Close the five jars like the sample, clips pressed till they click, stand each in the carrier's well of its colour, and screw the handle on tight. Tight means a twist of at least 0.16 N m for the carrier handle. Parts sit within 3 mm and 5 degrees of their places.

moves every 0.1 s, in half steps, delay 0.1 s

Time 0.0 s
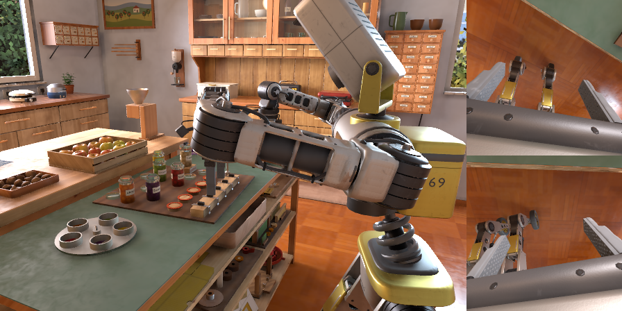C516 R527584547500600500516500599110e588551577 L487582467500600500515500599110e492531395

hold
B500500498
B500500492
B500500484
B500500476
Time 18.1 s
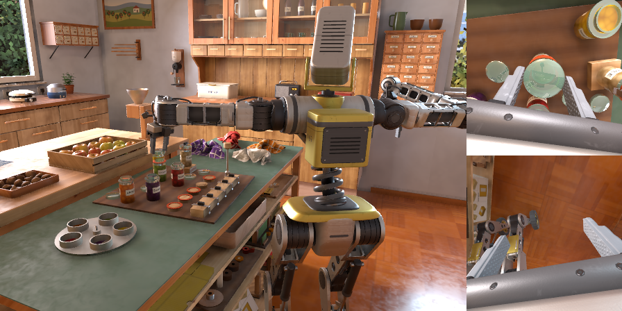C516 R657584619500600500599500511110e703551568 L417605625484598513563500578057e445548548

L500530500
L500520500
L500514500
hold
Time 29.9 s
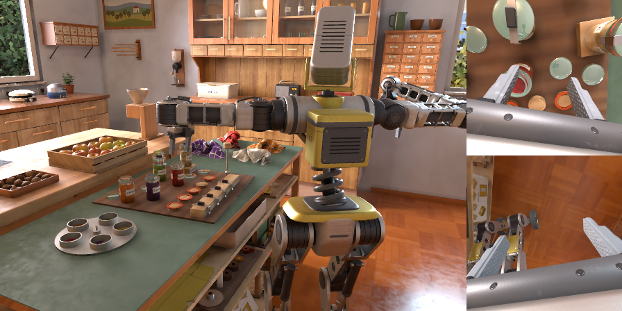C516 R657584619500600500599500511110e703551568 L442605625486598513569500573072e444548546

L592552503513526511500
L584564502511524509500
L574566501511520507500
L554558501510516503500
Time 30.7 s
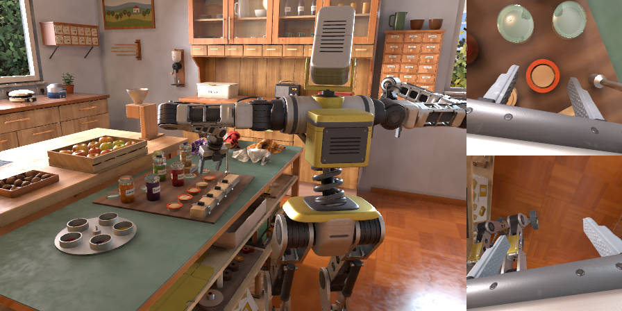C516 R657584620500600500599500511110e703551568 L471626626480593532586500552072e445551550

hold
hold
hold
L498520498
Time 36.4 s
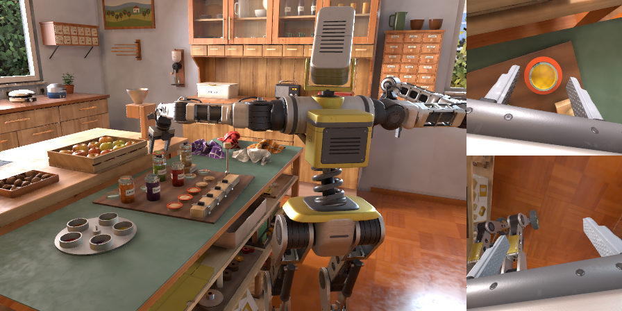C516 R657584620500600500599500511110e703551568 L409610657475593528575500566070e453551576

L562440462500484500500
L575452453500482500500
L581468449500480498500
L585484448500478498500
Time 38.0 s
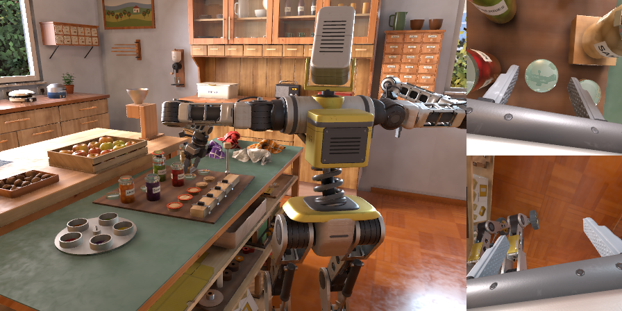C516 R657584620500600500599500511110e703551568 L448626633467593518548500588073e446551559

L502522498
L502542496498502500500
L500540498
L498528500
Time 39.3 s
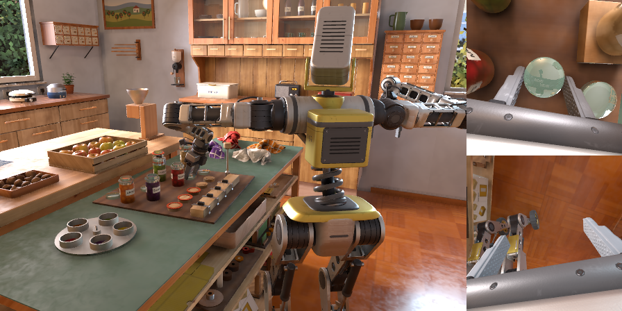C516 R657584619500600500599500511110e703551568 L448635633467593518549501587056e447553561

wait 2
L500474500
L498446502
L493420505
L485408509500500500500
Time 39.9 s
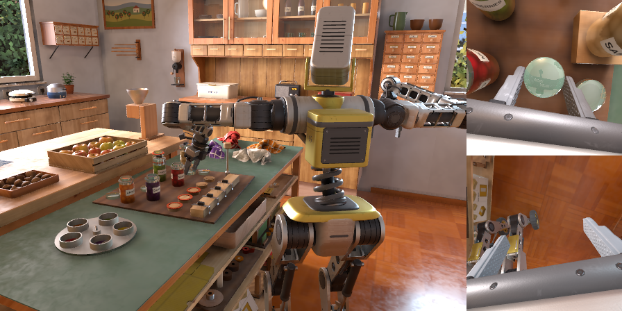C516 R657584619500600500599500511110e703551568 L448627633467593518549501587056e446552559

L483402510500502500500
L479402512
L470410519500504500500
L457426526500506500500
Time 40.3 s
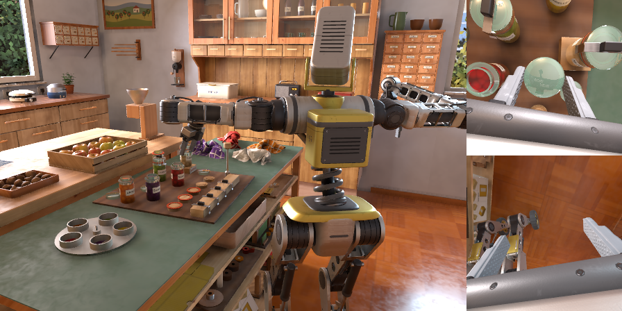C516 R657584619500600500599500511110e703551568 L444605636468593519550500587056e446548556

L440452537500508500500e506482521
L425476547500510500500
L417496553500510502500
L415510552500510502500
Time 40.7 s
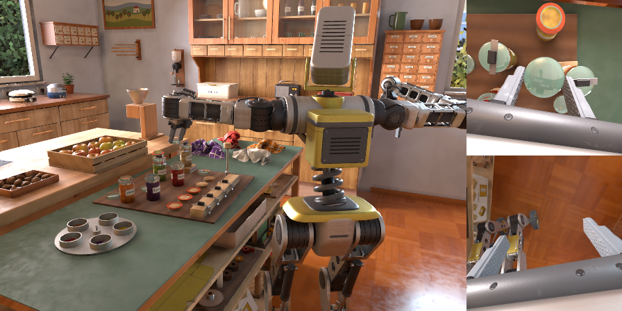C516 R657584619500600500599500511110e703552568 L430596645470593520556500583056e447545560

L417518551502510502500
L423522545502510500500
L443526535502508500500
L464526525502504502500
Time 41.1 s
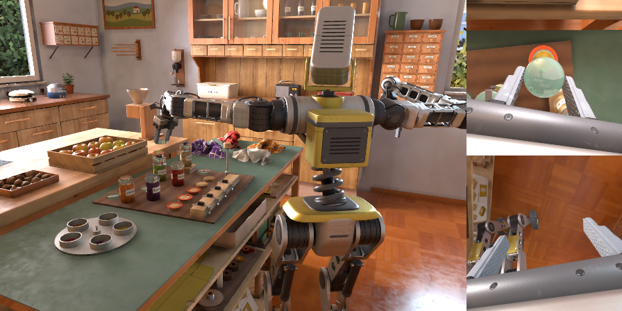C516 R657584620500600500599500511110e703552568 L412600655472593523562500579056e451546573

L481516512
hold
hold
hold
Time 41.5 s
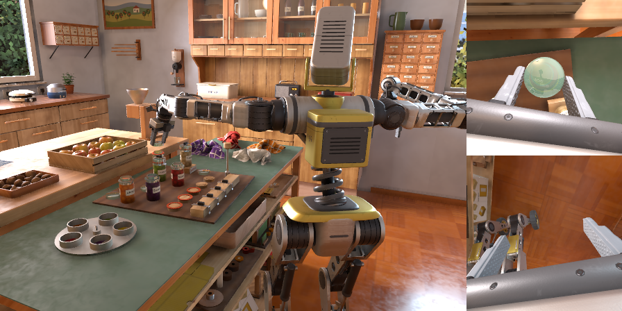C516 R657584619500600500599500511110e703552568 L409602657471593524563500578056e454548578

L500522500
L500542500498502500500
L500542502
L500530502
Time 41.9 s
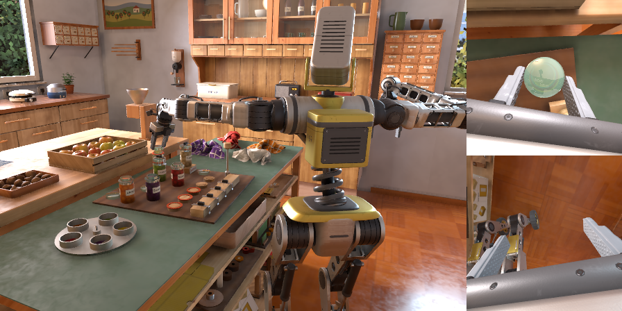C516 R657584620500600500599500511110e703552568 L409608657471593523563501577056e454550579

L500520500
L500512500
hold
hold
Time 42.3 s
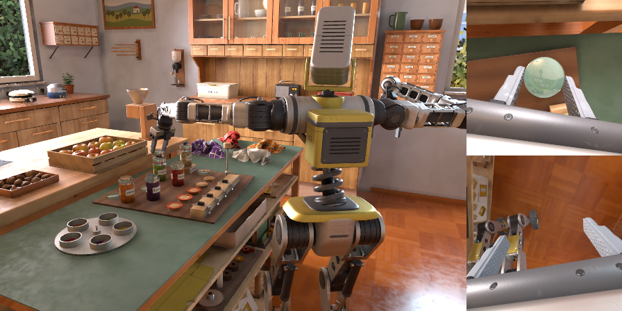C516 R657584619500600500599500511110e703551568 L409612657471593523563501577056e455552580

L500502498
hold
hold
L500504500500498500514
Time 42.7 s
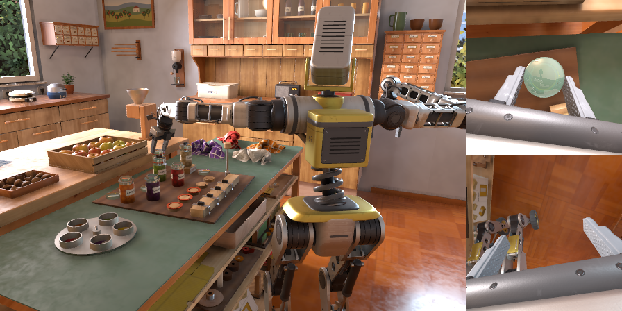C516 R657584619500600500599500511110e703551568 L409612657471593523563501577056e455552579

hold
hold
L500498500
L502494500
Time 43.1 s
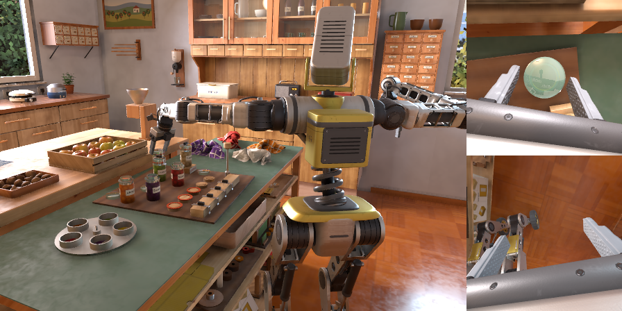C516 R657584619500600500599500511110e703552568 L409613657470593523563501578070e455552580

L502476496500500498500
Re500500502 L509456491498500498460e491474487
L527450470495496493460
L549454446491494487469
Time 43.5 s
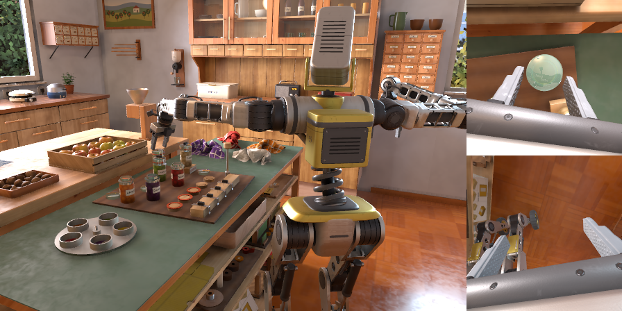C516 R657584620500600500599500511110e702552569 L411606656472593522563500578044e454549578

L561464431487492485500
L569476424488490483500
L574494420488490483500
L574508420486490481500
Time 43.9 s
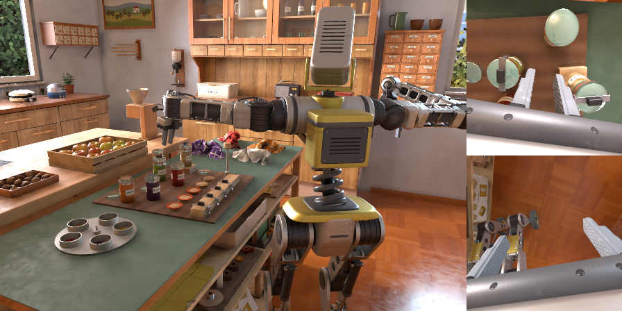C516 R657584620500600500599500511110e702552569 L424599640481597513557500582028e448546564

L574518420486490479500
L574524420488490481500
L574524420488488481500
L574524420488488479500
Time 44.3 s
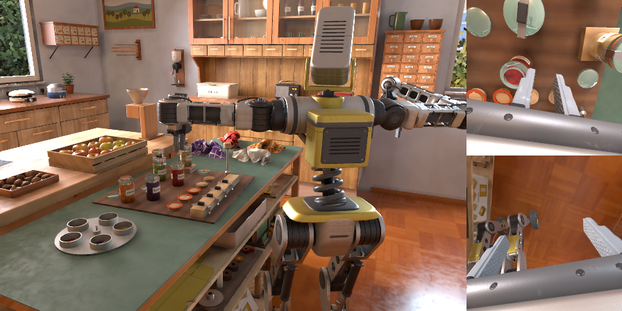C516 R657584619500600500599500511110e702552569 L441603623494600503551500586028e445547551

L574524420488490479500
L573524422488490479500
L573524422488490479500
L573524422490490479500
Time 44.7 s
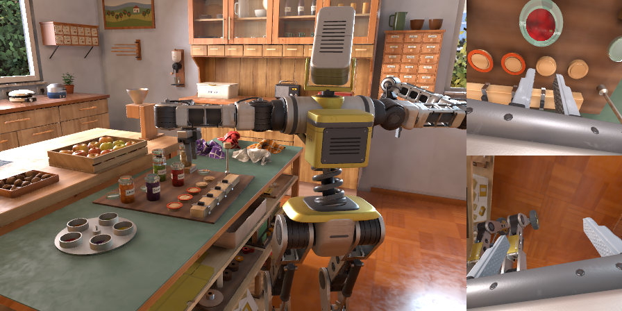C516 R657584619500600500599500511110e702552569 L459609604511599494543501590028e445549536

L576524421490490479500e510506441
L575522423490490479500e512510441
L571522426492490479500e515506443
L567522432494490479500e515502445
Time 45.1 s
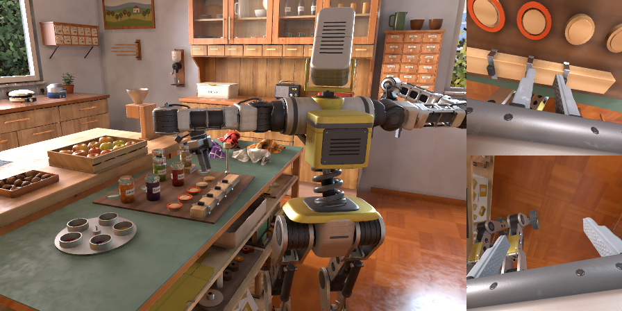C516 R657584619500600500599500511110e703551568 L473613589525596490537501593028e446551526

L551522448494492483500e512502461
L533522465495496489500
L516514483
hold
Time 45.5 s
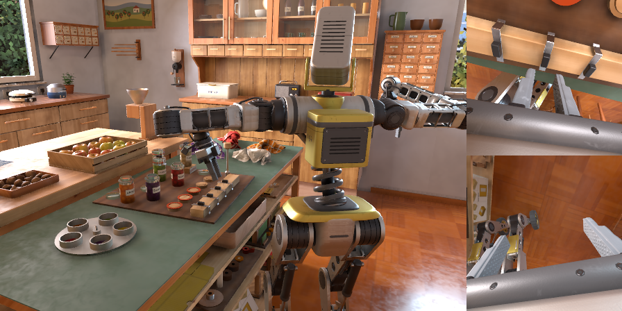C516 R657584619500600500599500511110e702552569 L483618579535593488533500595028e449551517

hold
hold
hold
L500522500
L500542500500498500500
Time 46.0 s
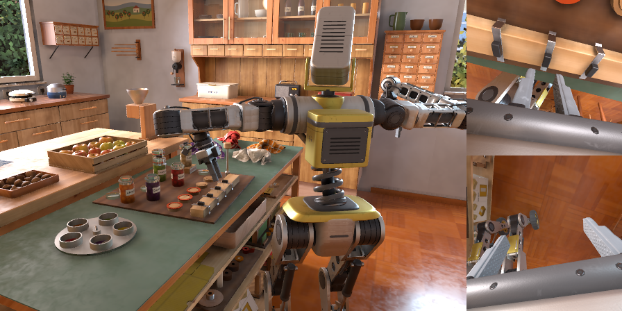C516 R657584619500600500599500511110e702552569 L483619579535593488533500595028e449551517

L500542500
L500532500
L500518500
hold
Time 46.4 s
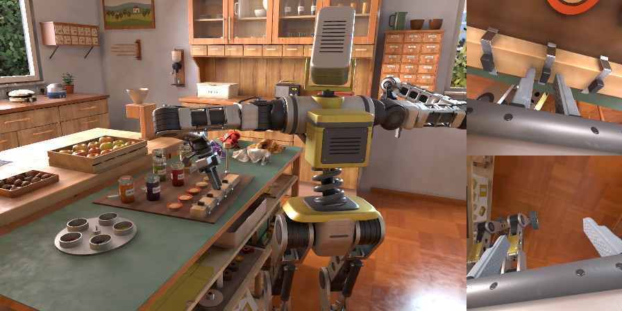C516 R657584619500600500599500511110e702552569 L483627579535593488532501595028e448550520

hold
L500500500500500500472
hold
hold
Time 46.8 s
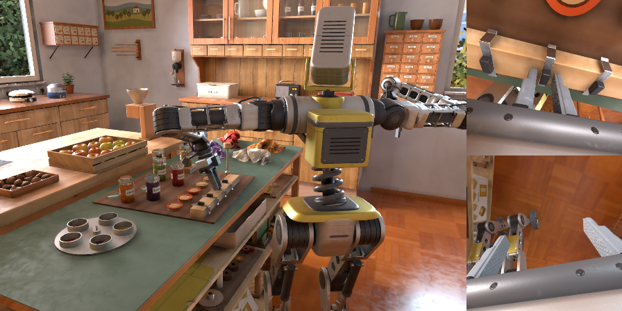C516 R657584619500600500599500511110e702552569 L483627579535593488532500595011e448550520

hold
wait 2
L500484500
L500466500
L500450500
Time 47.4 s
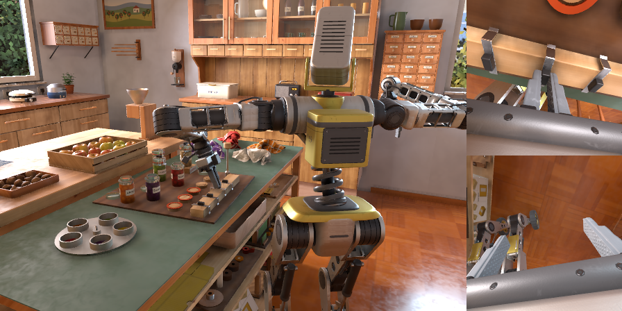C516 R657584620500600500599500511110e702552569 L483625579535593488532500595011e448550519

L502444500
L500464500
L500490500
hold
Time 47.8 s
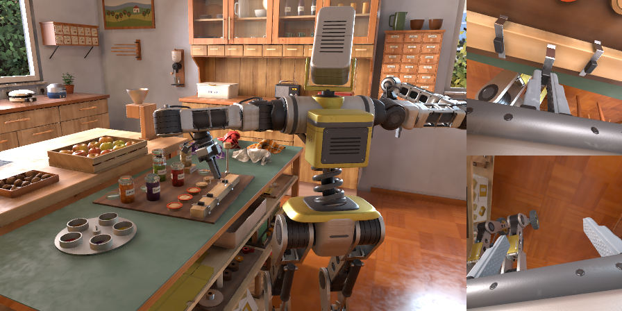C516 R657584619500600500599500511110e702552569 L483616579535593488532500595011e449550516

hold
L484490519500486500500e500506502
L468480537500472500500e498506504
L460476546500466500500e497506514
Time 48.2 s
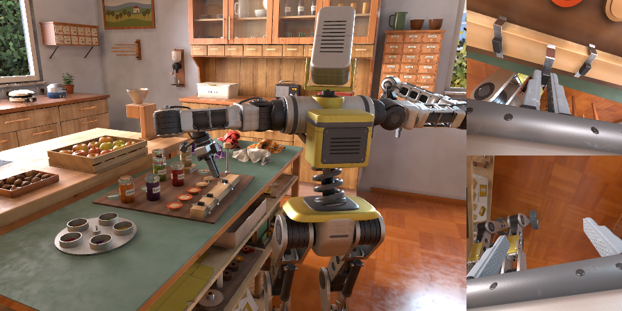C516 R657584619500600500599500511110e702552569 L481614581536593490525500597011e449551516

L457476550500464500500
L457476550502464500500
L457476550502464500500
L455474550500462500500
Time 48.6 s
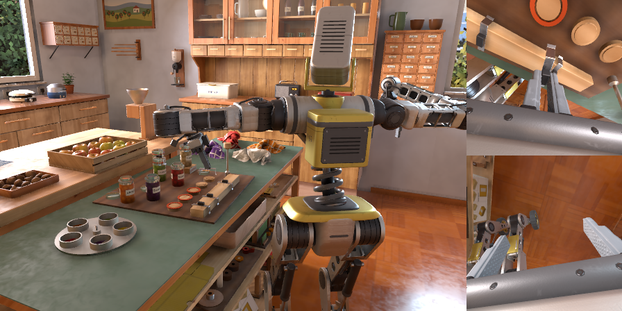C516 R657584620500600500599500511110e702552569 L471609592538593501498500600011e448551520

L455474550500462500500
L455476550500464500500
L455476550500464502500
L455478550500462502500
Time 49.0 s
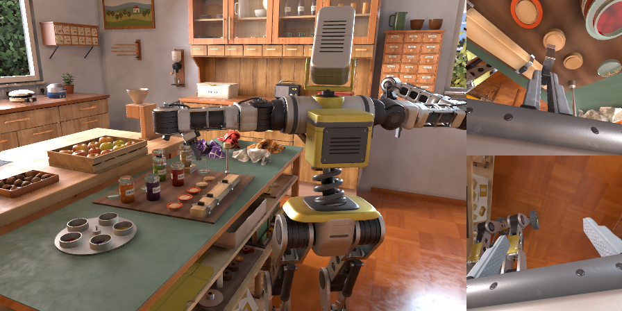C516 R657584619500600500599500511110e702552569 L461603603536593511469501595011e446550525

L455482550502462500500
L455488550502464500500
L453490550500464502500
L453492548500462502500
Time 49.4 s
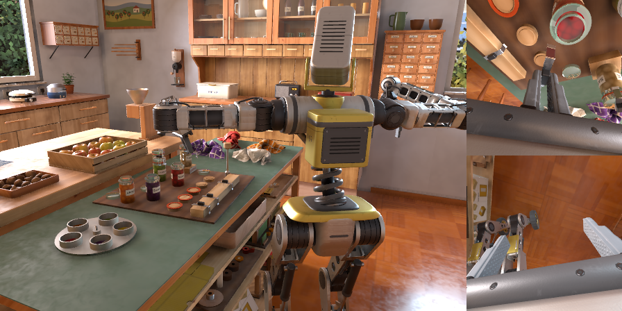C516 R657584619500600500599500511110e702552569 L451600615531593521444500583011e445549531

L453496548500462500500
L453498548500462500500
L453498548500464502500
L453496550502464502500
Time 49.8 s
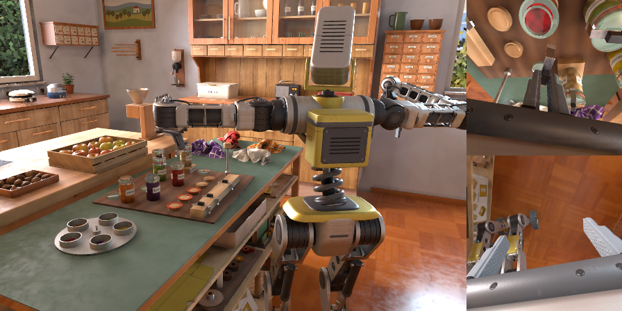C516 R657584620500600500599500511110e702552569 L441599625524593528422501563011e444549538

L453494548502462500500
L453496548500462500500
L453496548500462502500
L453496548500464502500
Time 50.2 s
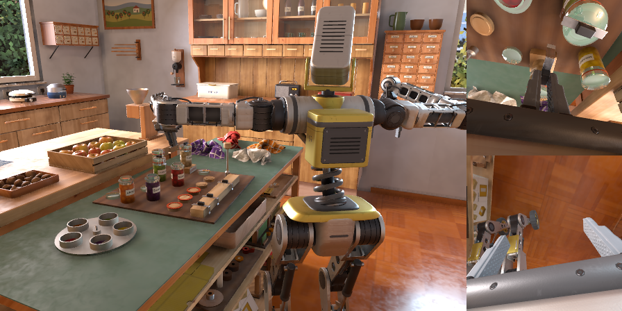C516 R657584619500600500599500511110e702552569 L430598636515593534408501538011e445548547

L452496546500464502500e509490551
Re500492498 L451496548500462500500e513486551
L453494548502462500500
L454496546502462502500
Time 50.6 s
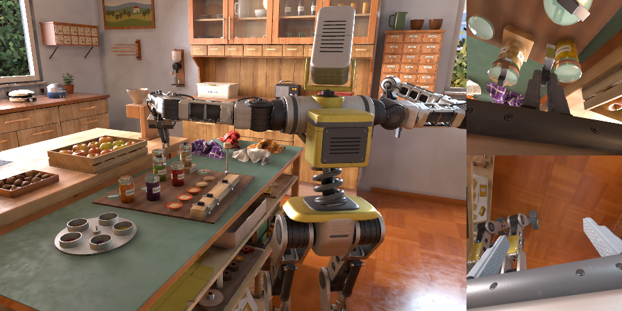C516 R657584619500600500599500511110e702552568 L420597647505593537401501510011e446546559

L454500546500464502500
L458506540500468502500
L467510533500474502500
L480508518500486500500
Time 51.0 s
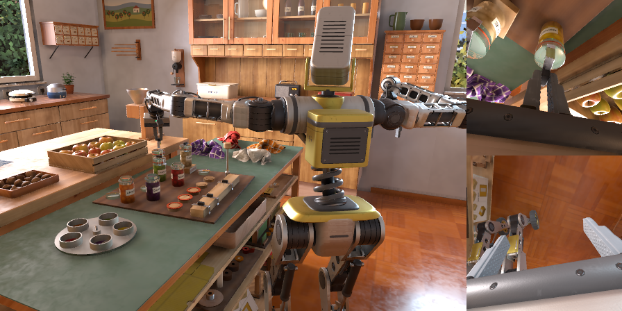C516 R657584620500600500599500511110e703551568 L410597656494593537401500484011e451546573

L493502505500496500500
hold
hold
L502514502
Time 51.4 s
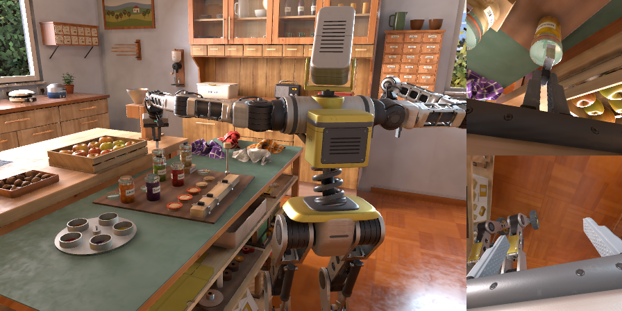C516 R657584619500600500599500511110e703551568 L408598657493593536402500480011e454546578

L504528502
L502536502502502502500
L500536500
L500534500500500500500
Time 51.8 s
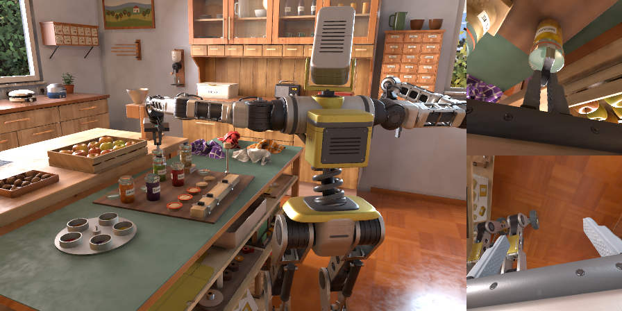C516 R657584620500600500599500511110e703551568 L409604658492593537402499481011e454548578

L500528500
L500518502
L500510502
L500508502
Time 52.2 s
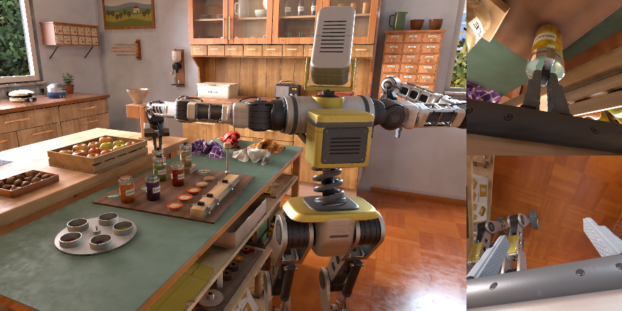C516 R657584619500600500599500511110e703551568 L409609658493593537402500481011e454551579

hold
hold
L500502500
L500494500
L500486500
